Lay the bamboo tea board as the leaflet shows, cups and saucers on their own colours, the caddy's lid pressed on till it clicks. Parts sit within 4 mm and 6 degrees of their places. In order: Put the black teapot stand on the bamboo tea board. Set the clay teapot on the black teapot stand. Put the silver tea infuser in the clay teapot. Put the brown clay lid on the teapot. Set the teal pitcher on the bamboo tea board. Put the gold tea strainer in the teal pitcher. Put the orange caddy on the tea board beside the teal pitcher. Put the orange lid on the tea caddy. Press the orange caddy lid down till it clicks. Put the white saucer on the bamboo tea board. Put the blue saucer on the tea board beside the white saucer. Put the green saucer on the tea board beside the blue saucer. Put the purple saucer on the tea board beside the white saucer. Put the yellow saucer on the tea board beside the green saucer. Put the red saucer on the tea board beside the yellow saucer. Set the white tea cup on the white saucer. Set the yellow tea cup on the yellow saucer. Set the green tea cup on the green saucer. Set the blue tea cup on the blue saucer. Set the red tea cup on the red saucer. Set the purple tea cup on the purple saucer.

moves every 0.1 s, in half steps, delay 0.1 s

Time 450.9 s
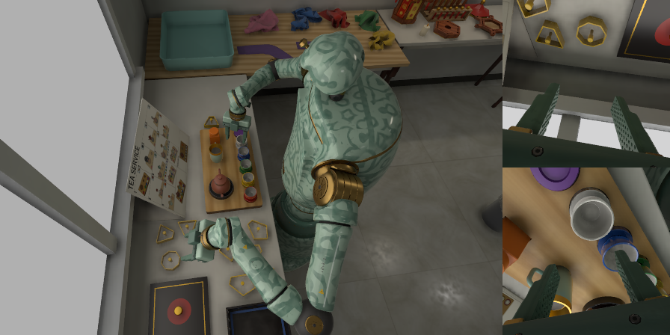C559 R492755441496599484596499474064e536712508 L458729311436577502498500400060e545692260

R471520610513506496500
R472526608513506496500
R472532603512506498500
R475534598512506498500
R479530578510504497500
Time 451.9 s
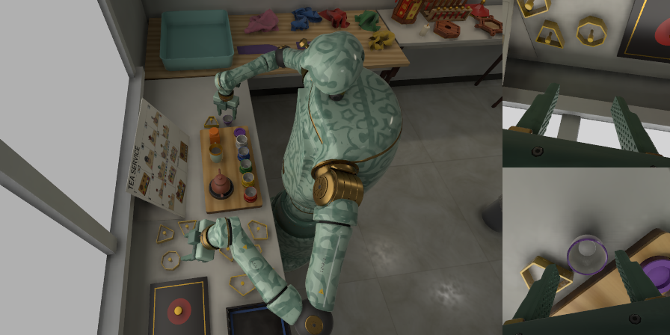C559 R481766482501600500594499466064e543704517 L458729311436577502498500400060e545692260

R500504500
R502522499
R504538501
R504538501
R502526499
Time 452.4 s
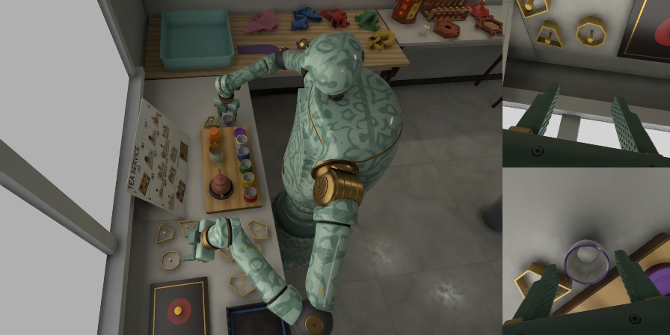C559 R481772482501600500594499466064e544706516 L458729311436577502498500400060e545692260

R500514500
R500508500
hold
hold
R500500500501500502476
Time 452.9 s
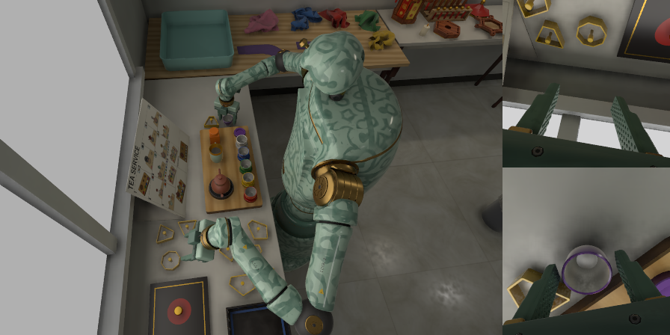C559 R481775482500600500594500466064e544708515 L458729311436577502498500400060e545692260

hold
hold
hold
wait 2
R504476494500500500490
R511454488
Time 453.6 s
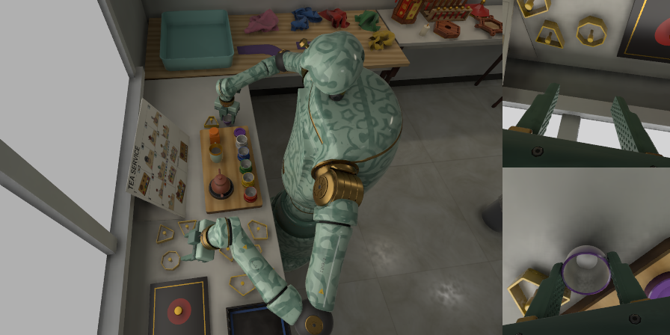C559 R481775482500600500594500466048e545708515 L458729311436577502498500400060e545692260

R524440469
R540440447
R550456433
R554476428
R545490439
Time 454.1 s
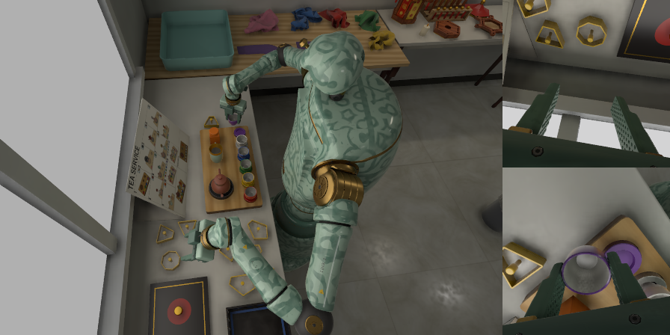C559 R490762470499600501594501466048e545703518 L458729311436577502498500400060e545692260

R532498456
R518502477
hold
hold
hold
R504518499
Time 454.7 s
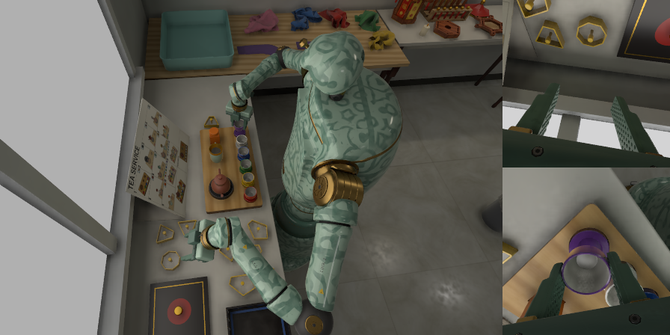C559 R496761463500600500594500466048e544705517 L458729311436577502498500400060e545692260

R506534498499500498500
R506532498
R502520499e511514494
R502510499
R502506499
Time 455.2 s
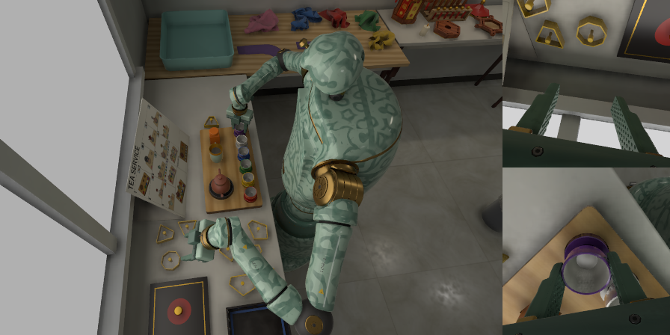C559 R496767462501600500594499466048e545708515 L458729311436577502498500400060e545692260

R500504500
hold
hold
R500500500500500500500
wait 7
R500500500500500500512
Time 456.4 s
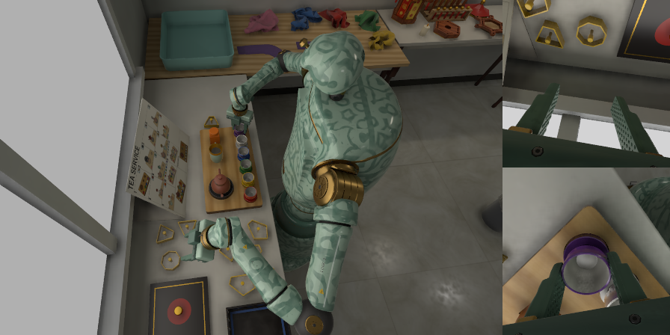C559 R496768462500600500594500466048e546708515 L458729311436577502498500400060e545692260

hold
hold
hold
R502494499
R500478500
R499456503
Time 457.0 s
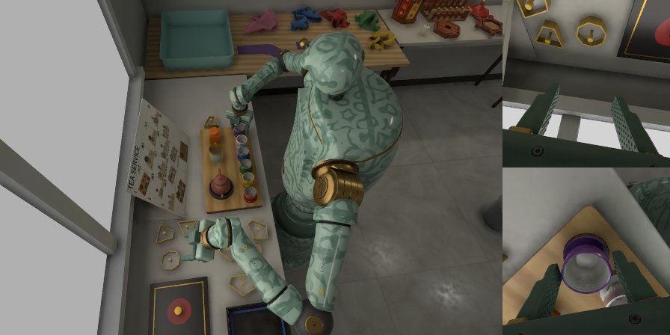C559 R497767462500600500594500466060e546708515 L458729311436577502498500400060e545692260

R492432509
R484414516
R476408524
R474410529
R470414531
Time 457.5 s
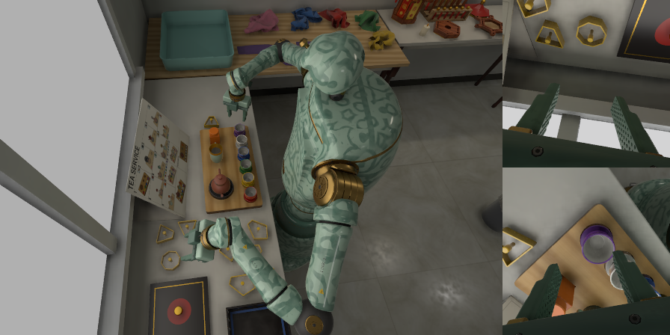C559 R492745467500600500594500466060e540696520 L458729311436577502498500400060e545692260

R471422528
R476440524
R485460518
R492480509
hold
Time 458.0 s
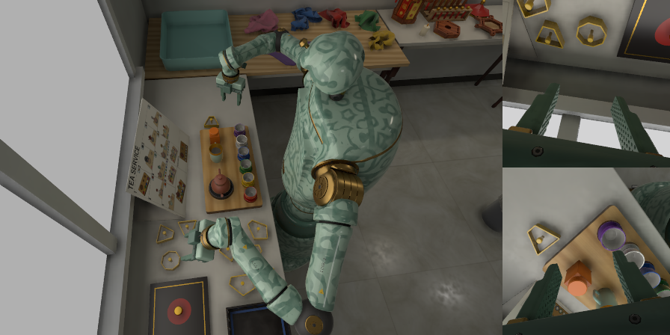C559 R487731472500600500594500466060e538688522 L458729311436577502498500400060e545692260

hold
R502500499498500501500
hold
hold
hold
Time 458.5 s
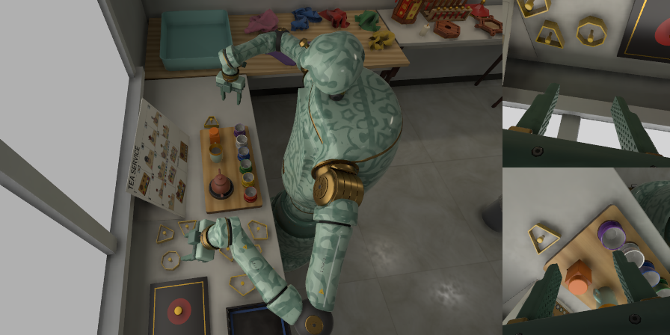C559 R487731472500600499594500466060e538688522 L458729311436577502498500400060e545692260

hold
hold
hold
hold
hold
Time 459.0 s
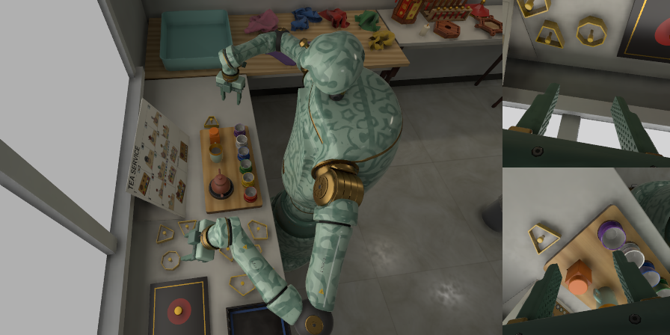C559 R487731472500600499594500466060e538688522 L458729311436577502498500400060e545692260

hold
hold
hold
hold
hold
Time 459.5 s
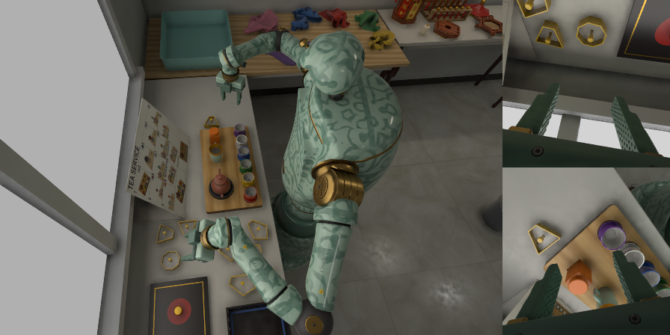C559 R487731472500600499594500466060e538688522 L458729311436577502498500400060e545692260

done
